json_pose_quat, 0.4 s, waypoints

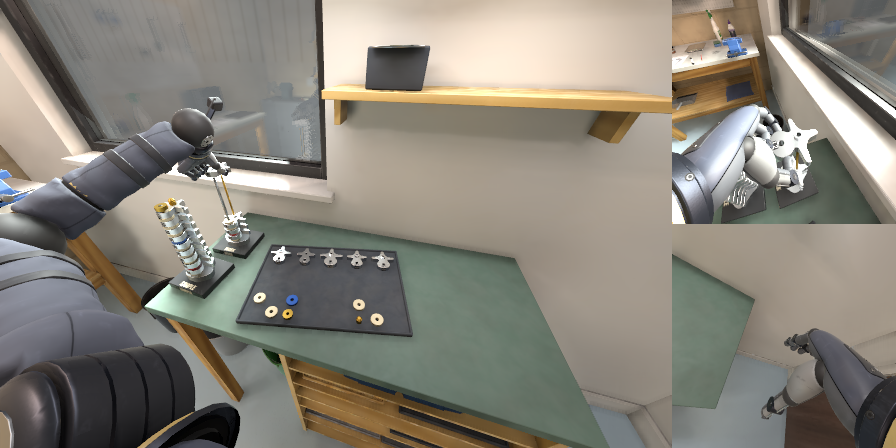R 515 -359 279, 0 0 -100, 100 0 0, 96, tips 15 -12 123, 21 106 124, 4 106 125, -13 107 122, -28 104 102. L 478 663 283, 51 13 -85, 25 -97 0, 25, tips 17 -20 107, 16 -74 108, 6 -45 63, -10 -43 56, -22 -42 51. Base. Head 30 36. Camera 126 44 554, 69 41 -59, 51 -86 0
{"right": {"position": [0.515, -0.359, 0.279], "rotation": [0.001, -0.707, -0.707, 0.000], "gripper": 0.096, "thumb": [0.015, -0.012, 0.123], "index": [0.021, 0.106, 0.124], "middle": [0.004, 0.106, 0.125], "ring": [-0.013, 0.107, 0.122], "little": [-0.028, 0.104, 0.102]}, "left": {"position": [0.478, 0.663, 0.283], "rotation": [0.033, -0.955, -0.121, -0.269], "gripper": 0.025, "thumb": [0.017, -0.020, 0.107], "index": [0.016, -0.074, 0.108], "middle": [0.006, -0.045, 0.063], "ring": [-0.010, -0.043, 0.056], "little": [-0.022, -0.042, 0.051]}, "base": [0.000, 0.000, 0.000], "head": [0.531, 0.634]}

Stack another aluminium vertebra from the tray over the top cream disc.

{"left": {"position": [0.478, 0.663, 0.263], "rotation": [0.032, -0.956, -0.117, -0.269], "gripper": 0.010, "thumb": [0.017, -0.032, 0.103], "index": [0.018, -0.062, 0.103]}, "head": [0.530, 0.633]}
